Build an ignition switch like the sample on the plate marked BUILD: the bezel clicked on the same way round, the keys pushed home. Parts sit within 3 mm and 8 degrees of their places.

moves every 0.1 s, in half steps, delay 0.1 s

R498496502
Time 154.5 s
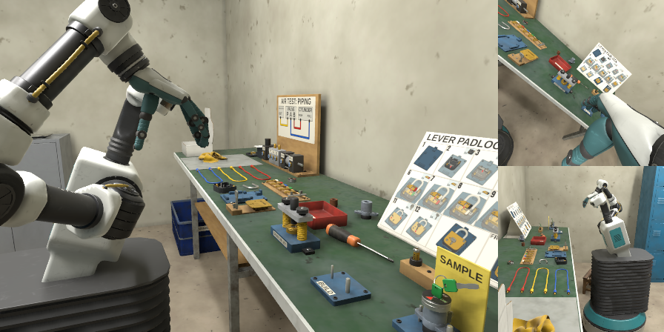C511 R464521416500600500593500538096t515488623i521606624m504606625r487607622l472604602e411527360

Rm500498500
Ri498500500m500481499r500489501l500498501
Ri496500500m500456485r500458494l502476507
Ri495500500m502446462r502437467l506446496
Rm502461457r503451448l507440468
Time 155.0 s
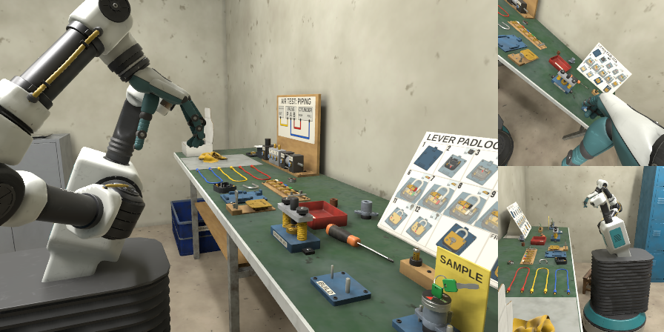C511 R464521416500600500593500538075t515488623i517605624m505552598r489549601l476561605e411527360

Ri498500500m502484470l505463455
Rl501490466
Rm500499494
Rt500501500i500499500m500500496r500501495l500501494
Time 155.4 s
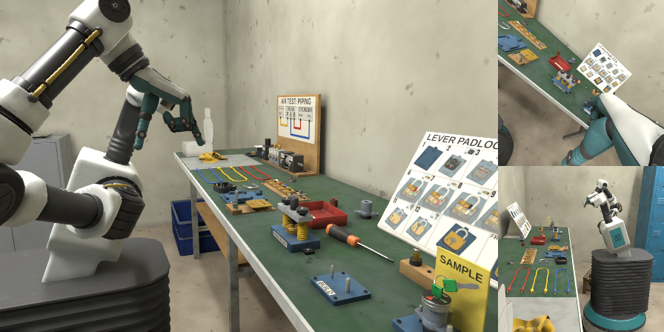C511 R464521416500600500593500538072t515488623i515605624m506544577r490539570l478538563e411527360

Rt500504501i500496501m500500497
Rt500516504i500485504m500500497r500500496l501500497
Rt500501500i500501500m500500499r500500499l500500499
Rt500496499i500504499
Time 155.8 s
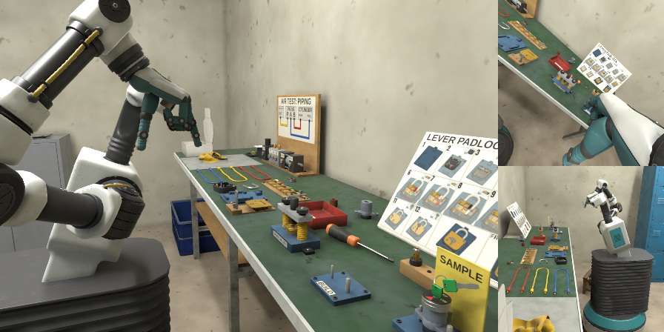C511 R464521416500600500593500538058t515497626i515597626m506544573r490540566l479538559e411527360

Rm500500501
hold
hold
hold
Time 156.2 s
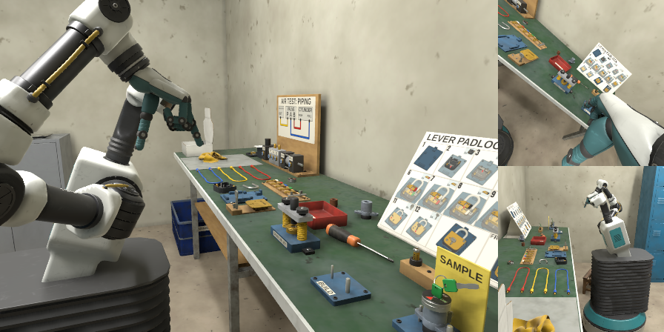C511 R464521416500600500593500538069t515490624i515603625m506544574r490540566l478539559e411527360

hold
hold
hold
R493494503
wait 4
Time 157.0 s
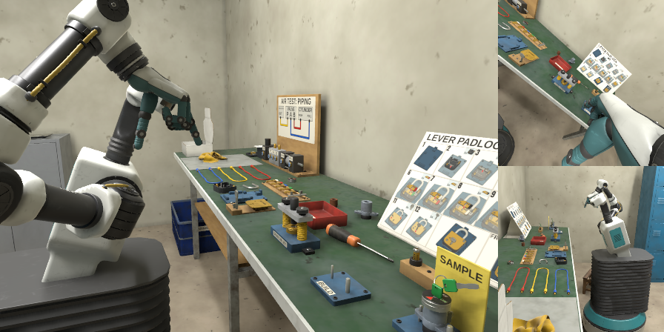C511 R464521416500600500593500538069t515490624i515603625m506544574r490540566l478539559e410527360

B504501507
B510502519
B519503535
R505498507 B526505549
B533507560
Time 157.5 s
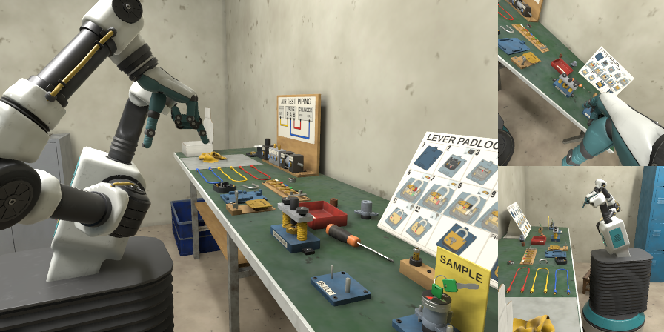C511 R470521424500600500590499544069t515490624i515603625m506544574r490540566l478539559e425527366

B537508569
B540508574
B540509576
B540509574
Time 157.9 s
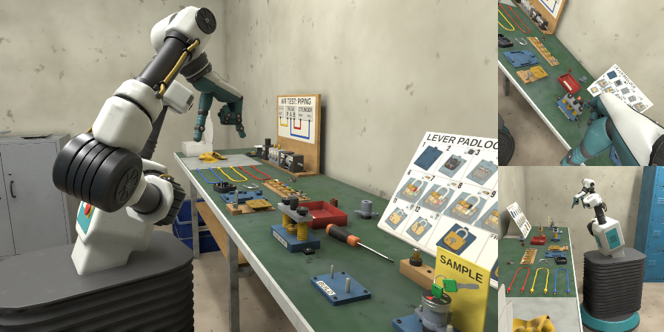C511 R491521452500600500579500561069t515490624i515603625m506544574r490540566l478539559e458527387

B537509570
B533507562
B527506551
B521504538
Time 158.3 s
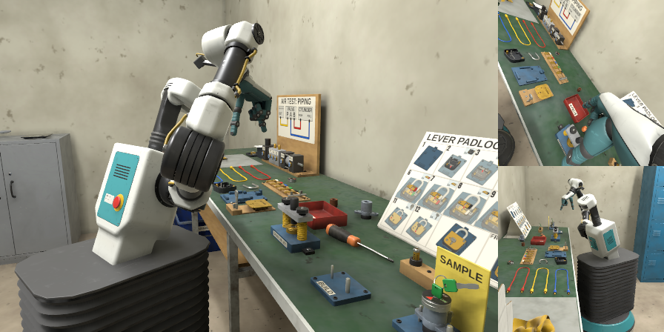C511 R504521482500600500566500575069t515490624i515603625m506544574r490540566l478539559e483527410

B512502523
hold
hold
hold
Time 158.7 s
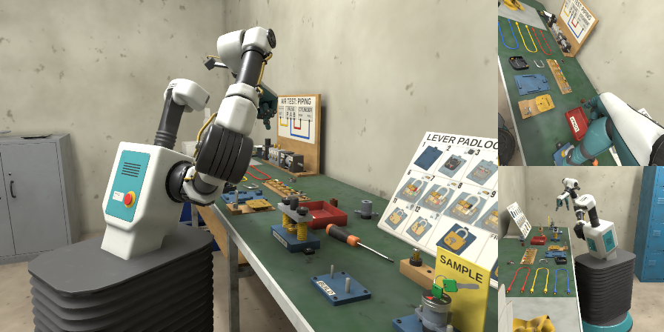C511 R506521491500600500561500579069t515490624i515603625m506544574r490540566l478539559e488527416

hold
hold
hold
hold
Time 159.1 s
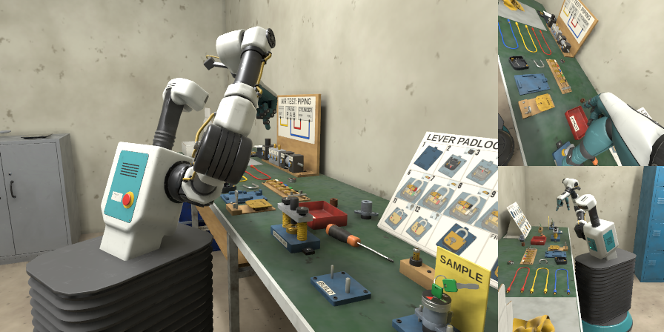C511 R506521491500600500562500579069t515490624i515603625m506544574r490540566l478539559e488527416

hold
R512504505501510501500t500510501i500492501
R529512512503520503500t500514501i500488501
R544520520504532504500t500513500i500488500
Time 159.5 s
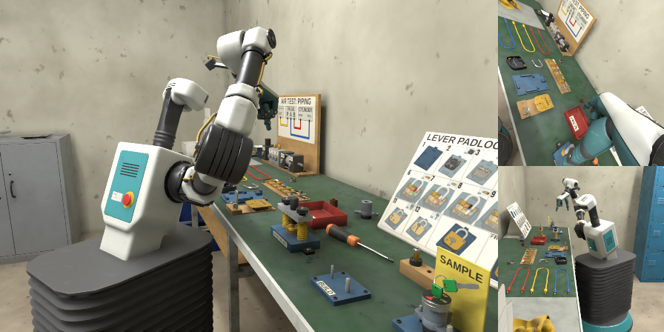C511 R510523492498600501568500574052t515501625i515593626m506544574r490540566l478539559e490527416

R551524521507538504500t500510500i500490500
R555526522507542504500t500511500i500489500
R558526522507540504500t500507500i500495500
R558526522507542504500t501521498i501481498m500500498r500500498l501501498
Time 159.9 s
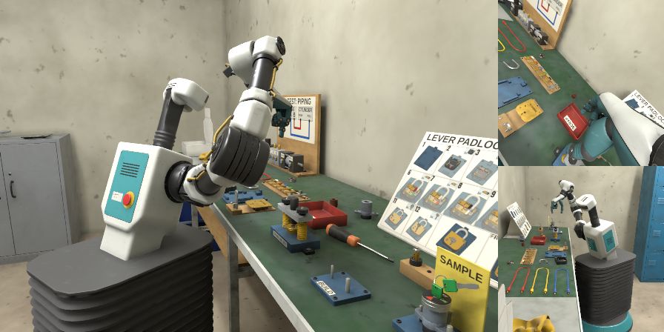C511 R520528496496600506583500555036t515512625i515582626m506544574r490540566l478539559e497529418

R557526521507542504500t500503500i500497500m500499500r499500500l501500500
R558526519507542504500t500512498i500487498m500500499r500500499
R558526519507542501500t499493500i499506500m500500501r500500501
R556526518507542501500
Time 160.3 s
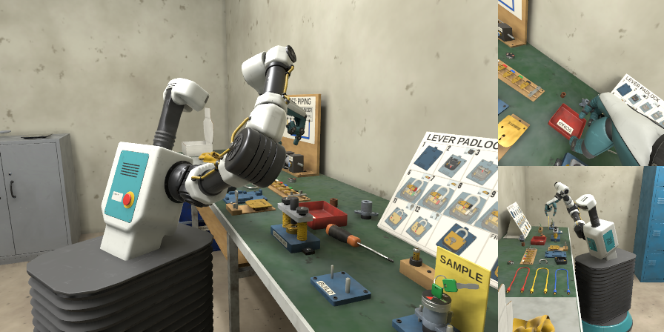C511 R532533500496599512595500530020t515522624i515571625m506543573r490540565l479539559e505530422

R555526516508542499500
R552526514508542499500
R553526512508542499500
R553526512508542499500
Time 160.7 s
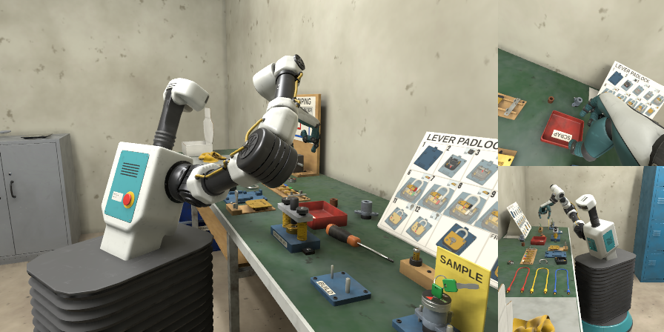C511 R543539503500598518600500503031t515515624i515579625m506544574r490540566l479539559e510530425

R555526511510542498500
R552526508508540497500
R550526507508540497500
R547526507508542497500
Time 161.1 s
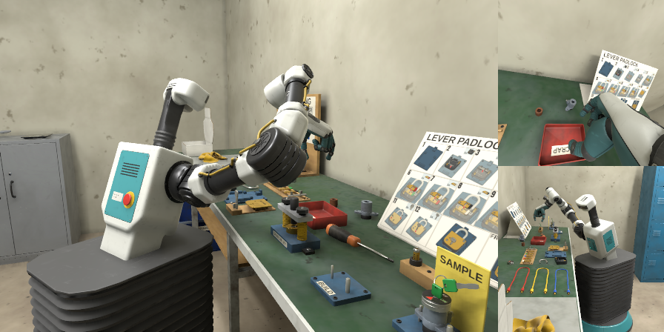C511 R554545505506597524597500476031t515515624i515579625m506544574r490540566l479539559e515530428

R546526506508542497500
R544524504507542495500
R544524502507542495500
R543526500507540495500
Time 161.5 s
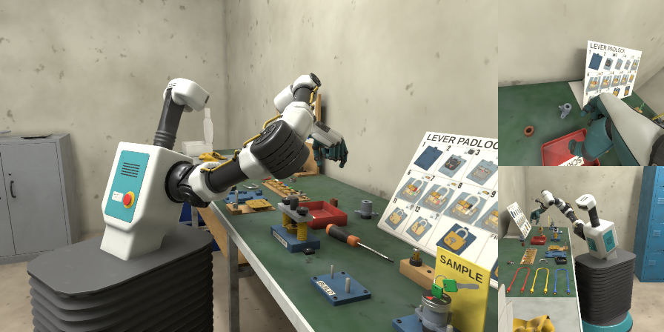C511 R564551506515595525586500449031t515515624i515579625m506544574r490540566l479539559e516525432

R543526500508542494500
R540526500507542493500
R535524499507542493500
R534526498505540494500
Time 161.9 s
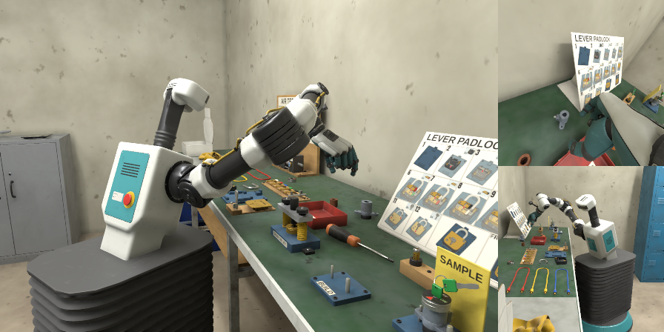C511 R573557506526593524569499427031t515515624i515579625m506544574r490540566l479539559e517519438

R532526497505540494500
R532532497505540491500
R534536498505540491500
R531540501502530494500
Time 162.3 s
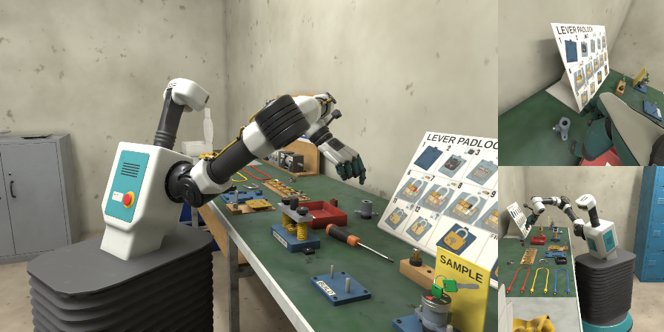C511 R580563505536591519547500412031t515515624i515579625m506544574r490540566l479539559e519513446

R524538503503518497500
R511524502
hold
R497496500
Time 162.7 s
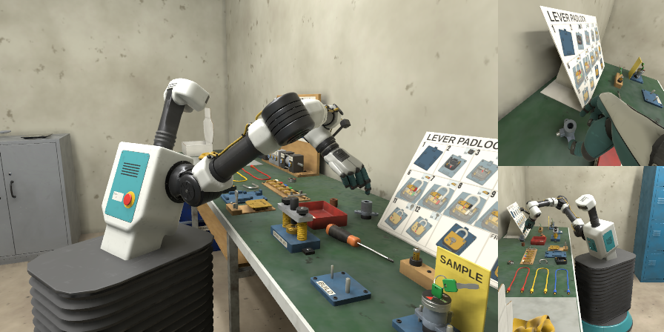C511 R584569506539591517540500408031t515515624i515579625m506544574r490540566l479539559e522513450

hold
hold
hold
R507512495t500501500
R515528492t501510499i501491499m500500499r500500499
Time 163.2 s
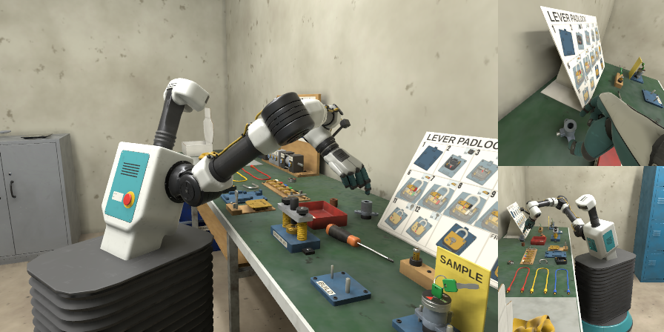C511 R584569506539591517540500408031t515515624i515579625m506544574r490540566l479539559e523513450

R519540493t500503500i500497500m501500500r500500501
R515536498t501513499i501488499m500500499r500500499l500501499
R511532502t500498501i500502501m500500501r500500501l500501500
R509526505l500500501
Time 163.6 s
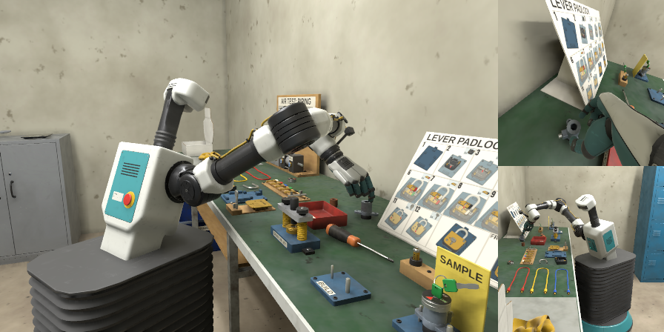C511 R587577505539591517540500408017t516524624i516570625m506543573r490540566l479539559e526519450

R506516502
Rt500497500
Rr500500499
hold
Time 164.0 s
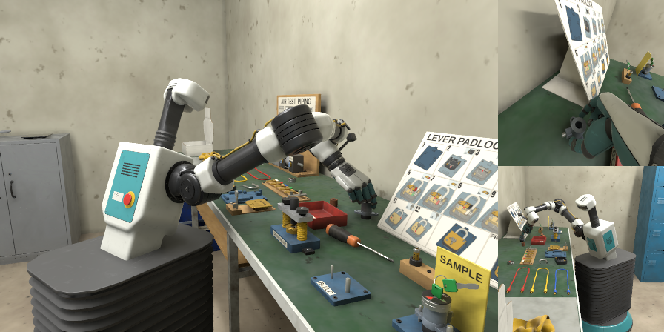C511 R589580505539591517540500408026t515518624i515575626m506543575r490540567l479539560e527519451

R497496500
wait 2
Rt500505500i500495500
hold
Rt500505500i500495500
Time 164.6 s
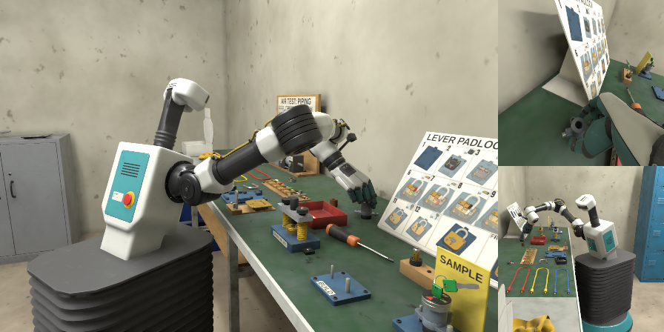C511 R589580505539591517540500408021t515521624i516572626m506543575r490540566l479539560e527519451

Rt500504500i500495500
Rt500504500i500494500
Rt500504500i499500500
Rt500501499i500497499
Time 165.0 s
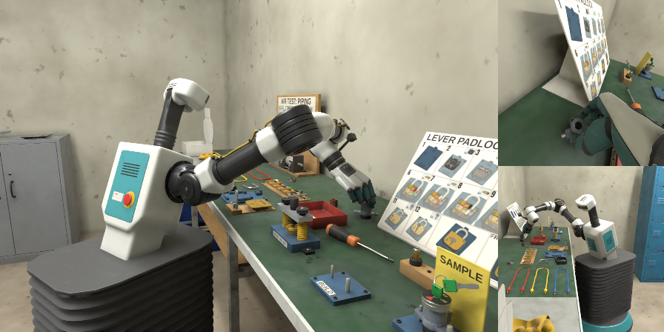C511 R589580505539591517540500408016t515525625i515569626m506543575r490540566l479539560e527519451

Rt500505499i500493498m500500499l500500499
Rt500509498i501488497m500500497r500500497l501500497
Rt501512497i502488497
Rm500500497r500500497l501501497
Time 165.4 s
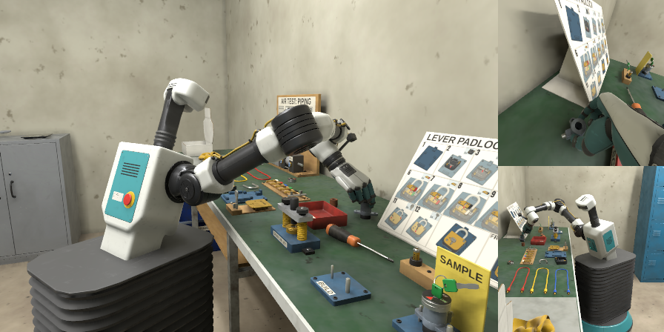C511 R589580505539591517540500408015t515525624i515567625m506544572r490540564l479539557e527519451

Rm500500497r500500497l501500497
Ri501488497m500500497r500500497l500500498
Rt501511498m500500497r500500497l500500498
hold
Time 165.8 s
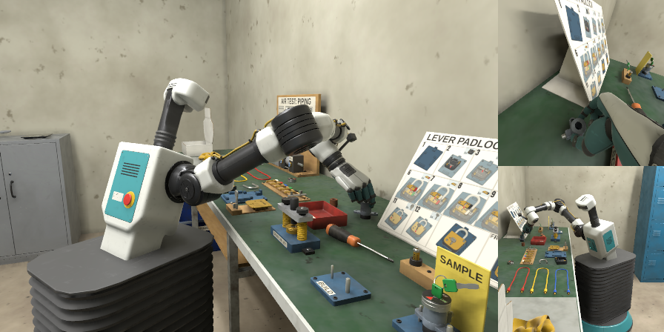C511 R589580505539591517540500408014t515526624i515567625m506544568r490540560l479539554e527519451

Rm500500497r500501497l500501498
R497486500
R497468500500502500500m500500497l500501498
R497442497500506500500
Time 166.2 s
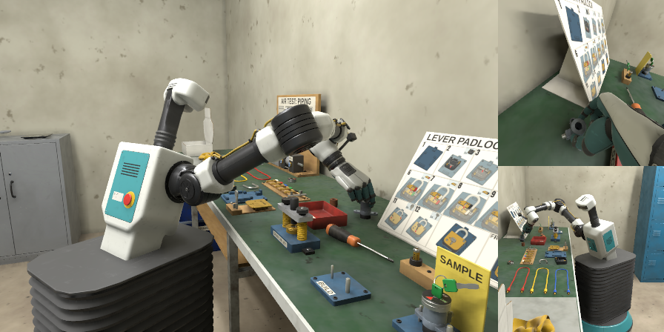C511 R589578505539591517540500408015t515525624i515567625m507544565r490541557l479540552e527518451

R496418496500510500500i502489497m500501498r499501499l500501499
R494404495500514500500
R496402496500516500500
R497416495500514500500r500502499
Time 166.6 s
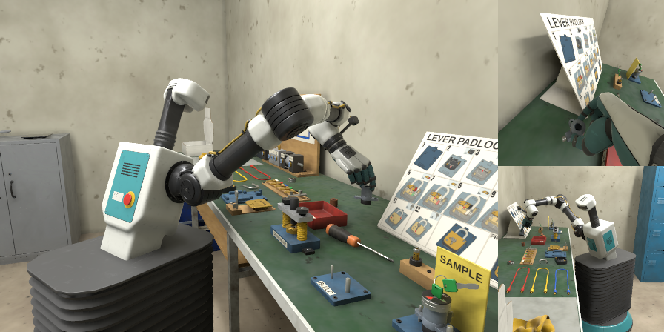C511 R589562504540591513532500405015t515525624i516566625m507545563r490541557l478541551e520507456

R498438496500510500500
R498460496500506500500
hold
hold
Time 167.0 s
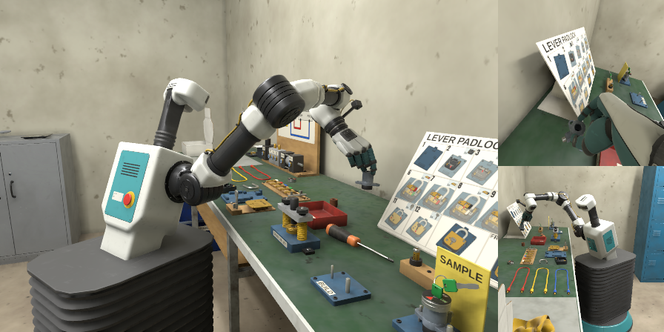C511 R589554504540591511527500404015t515525624i516566625m507545563r490543556l478541551e517503458

hold
B500500499
B497501492
B493502479
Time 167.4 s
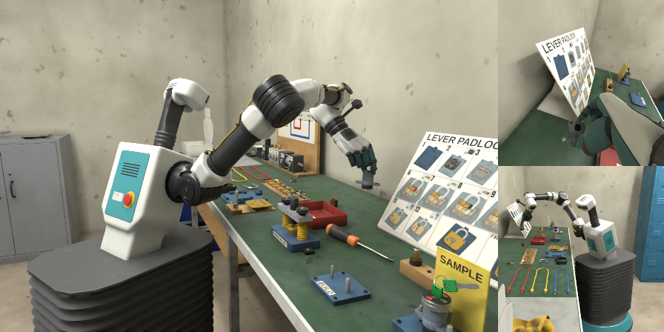C511 R589554503540591511526500404015t515525624i516566625m507545563r490543556l478541551e517503457

B488504464
R493492496501500498500 B484506451
R494494498 B480508439
B478509430
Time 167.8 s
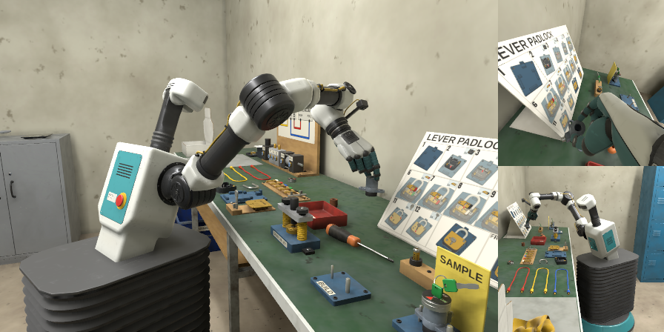C511 R582554475542591506513500401015t515525624i516566625m507545563r490543556l478541551e505503440

B477509427
B476510424
B476509427
B478508432
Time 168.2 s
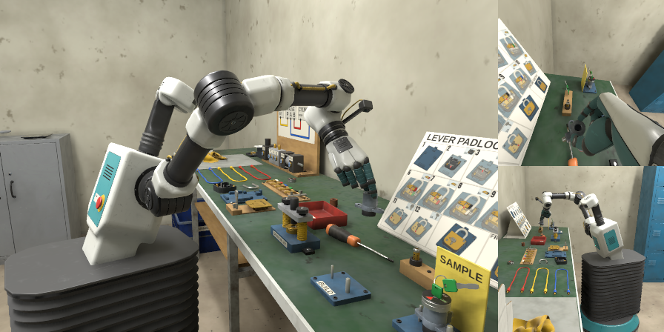C511 R565554434542591497491500400015t515525624i516566625m507545563r490543556l478541551e482503417

B481507440
B485506451
B489505464
B494503481
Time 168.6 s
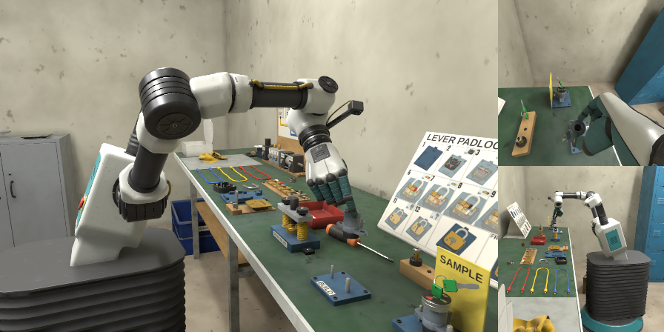C511 R547554408541591490476500403015t515525624i516566625m507545563r490543556l478541551e463503404

Rt502512497m500500499
hold
hold
hold
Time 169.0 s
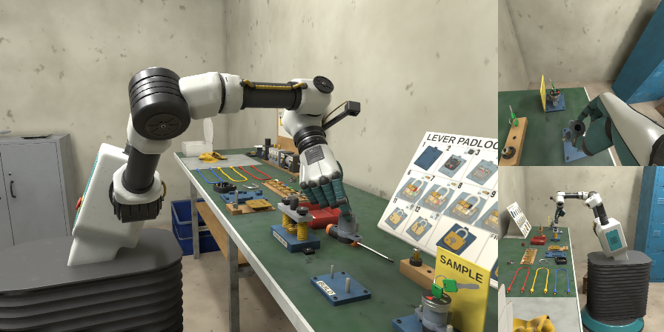C511 R547554408541591490476500403015t515526624i516566625m507545562r490543556l478541551e462503403

hold
R490512498500508500500
R485534493500516500500
R480556490500522500500
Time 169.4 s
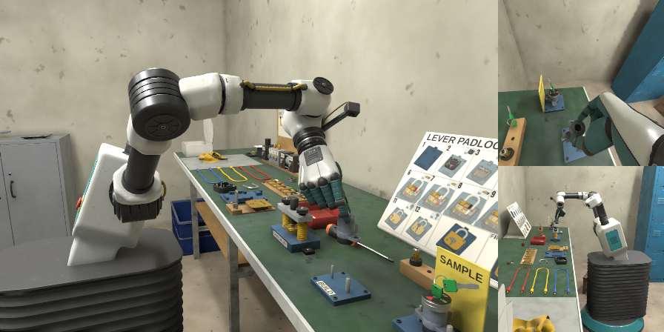C511 R545557407540591488471500404015t515526624i516566625m507545562r490543556l478541551e463504402

R480562488500522500500
R483556492500516500500
R491544496
R494526501
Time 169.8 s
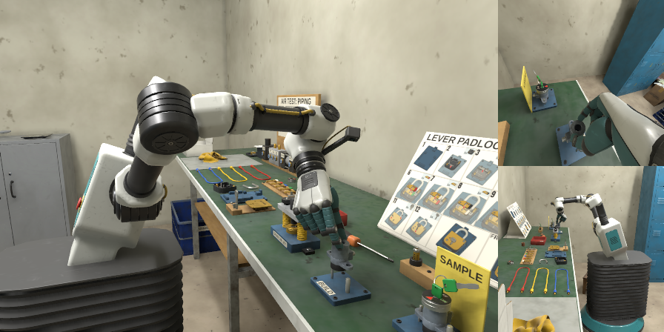C511 R543570405539591484461500408015t515526624i516566625m507545562r490543556l478541551e466510399

R498512502
R498504502
hold
R498498502
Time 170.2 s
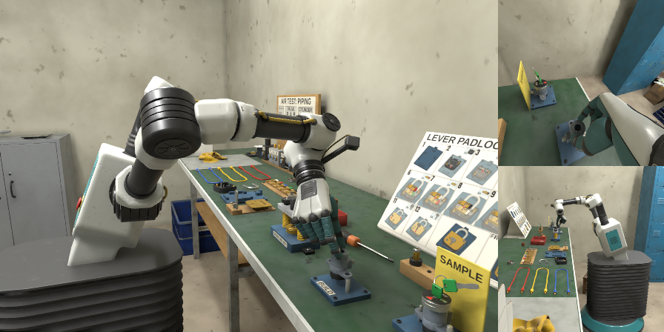C511 R543571405539591484461500408015t515526624i516566625m507545562r490543556l478541551e467511399

R498498502
hold
hold
hold
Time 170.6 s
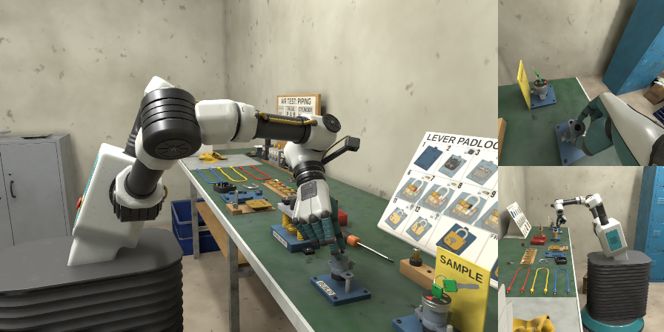C511 R543572405539591484461500408015t515526624i516566625m507545562r490543556l478541551e467511399

hold
hold
R498492500500508502500
R500490500498512502500
R500488502498512502500
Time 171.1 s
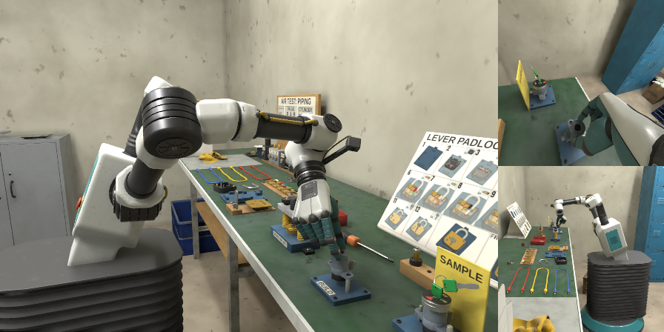C511 R543571404537591482457499410015t515526624i516566625m507545562r490543556l478541551e469509401

hold
R498496502500504500500
R498500500
R498506500
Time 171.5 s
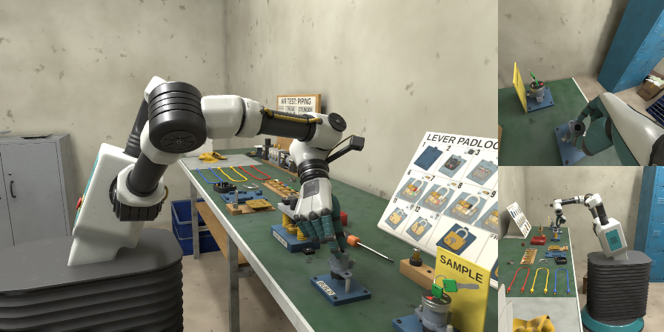C511 R543571405536591480454499411015t515526624i516566625m507545562r490543556l478541551e470509402

R498508502
R496514501
R496516501
R496512501
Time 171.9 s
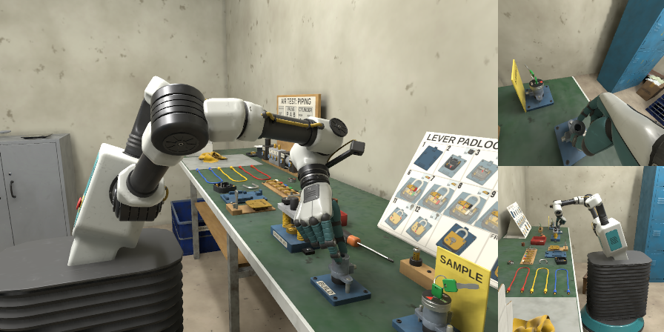C511 R543575405536591480454499411015t515526624i516567625m507545562r490543556l478541551e471510402

hold
R498496502
hold
hold
